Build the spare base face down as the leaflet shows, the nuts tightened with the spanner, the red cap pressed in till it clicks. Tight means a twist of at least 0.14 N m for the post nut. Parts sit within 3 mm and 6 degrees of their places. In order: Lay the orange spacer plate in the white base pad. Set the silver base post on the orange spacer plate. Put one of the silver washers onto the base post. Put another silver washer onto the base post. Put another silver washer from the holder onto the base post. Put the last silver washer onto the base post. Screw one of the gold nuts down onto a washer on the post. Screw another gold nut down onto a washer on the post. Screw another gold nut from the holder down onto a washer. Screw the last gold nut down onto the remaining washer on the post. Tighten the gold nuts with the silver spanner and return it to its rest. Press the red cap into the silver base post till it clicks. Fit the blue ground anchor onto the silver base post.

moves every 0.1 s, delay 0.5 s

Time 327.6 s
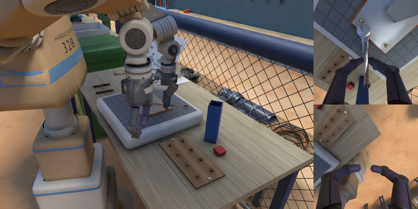C529 R491586371499600500477500403021t500481630i500519631e475497324 L510614461499600499525501597008t500513645i500489646e475522497

L483469534500496501500e490470534
L480480540500496501500
L479489544500496501500
L478495545500496501500e486489541
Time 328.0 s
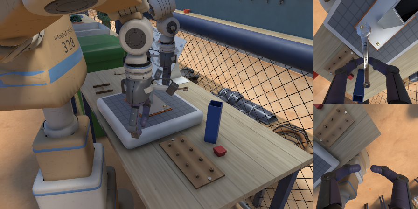C529 R491586371499600500477500403021t500481630i500519631e476497324 L509595466499600499520501598008t500513645i500489646e473508505

L478497545500496501500e483489539
L477497544500496501500e481494539
L477498544500497501500e480499539
L478498544500497501500e478501537
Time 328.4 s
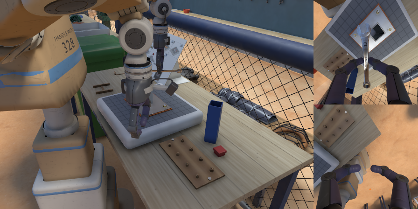C529 R491586371499600500477500403021t500481630i500519631e475497324 L502586479499600499515501599008t500513645i500489646e470499518

L478497545500497501500e475501536
L478498544500497501500e474502533
L479498543500496501500
L479501543501496501500
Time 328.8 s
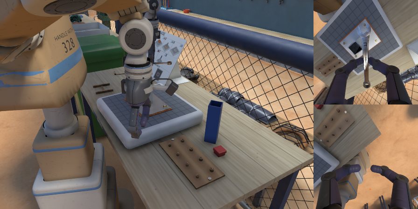C529 R491586371499600500477500403021t500481630i500519631e475497324 L493585498499600498509502600008t500513645i500489646e462495537

L479504543501497501500
L479508543500497501500
L480511541500497501500
L481515540501496500500
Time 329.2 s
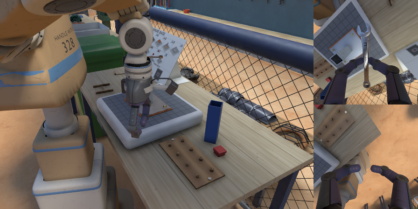C529 R491585371499600500477500403021t500481630i500519631e475497324 L482584520498600497503503600008t500513645i500489646e446496557

L481519540501496500500e474515516
L482520539501497501500e477516513
L483520538501497500500e478521512
L482521538501497500500
